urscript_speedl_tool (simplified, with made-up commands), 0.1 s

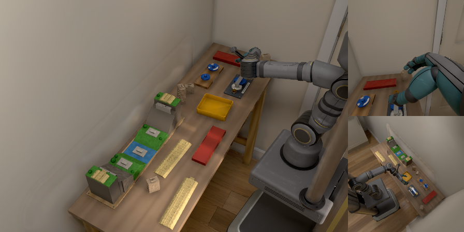R 267 854 1181, -33 63 71, 82 -17 54, 63, tips 13 1 104, 18 77 106, 3 77 105. Base. Camera 1095, -1 71 70, 100 2 0

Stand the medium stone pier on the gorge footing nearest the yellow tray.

speedl(in_tool([0.004, 0.175, 0.156, -0.12, -0.27, 0.31]), a=5)
rq_move(54)
set_thumb([0.000, 0.000, 0.000])
set_index([0.000, 0.000, 0.000])
set_middle([0.000, 0.000, 0.000])
set_base([0.000, 0.000, 0.00])
